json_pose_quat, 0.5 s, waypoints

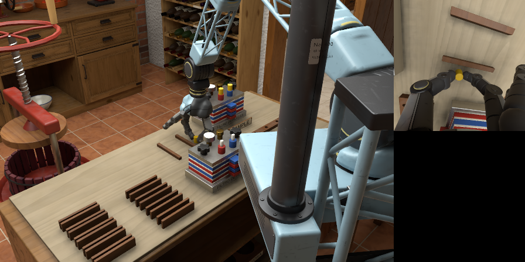R 725 275 42, 3 4 -100, 65 76 5, 12, tips 0 -19 175, 30 123 159, 0 16 177, -30 123 159. Base. Camera -529 393 810, 86 -8 -51, -10 -99 -1
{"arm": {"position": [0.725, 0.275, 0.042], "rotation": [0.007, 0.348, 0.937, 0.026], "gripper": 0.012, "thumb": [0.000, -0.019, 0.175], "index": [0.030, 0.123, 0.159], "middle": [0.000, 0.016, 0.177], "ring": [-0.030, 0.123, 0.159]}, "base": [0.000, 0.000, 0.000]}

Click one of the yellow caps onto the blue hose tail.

{"arm": {"position": [0.725, 0.274, 0.104], "rotation": [0.008, 0.366, 0.930, 0.026], "gripper": 0.000, "thumb": [0.000, 0.014, 0.157], "index": [0.030, 0.108, 0.170], "middle": [0.000, -0.032, 0.144], "ring": [-0.030, 0.108, 0.170]}}
